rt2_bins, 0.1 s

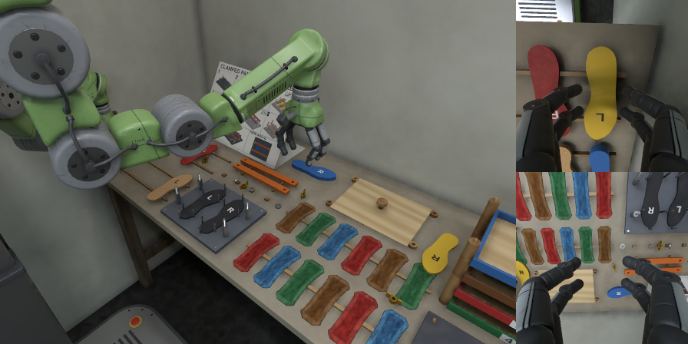R 539 -328 241, 0 0 -100, 0 100 0, 58, tips 18 -37 147, 18 37 147, -18 37 147, -18 -37 147. L 377 414 34, 0 0 -100, 0 100 0, 56, tips 18 36 146, 18 -36 146, -18 -36 147, -18 36 147. Base. Camera -69 -735 709, 60 55 -59, 67 -75 -1

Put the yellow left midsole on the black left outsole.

0 128 128 128 128 128 128 138 128 128 128 128 128 128 128 128 128 128 128 128 128 128 125 128 128 128 141 128 128 128 128 128 128 128 128 128 128 128 128 128 128 128
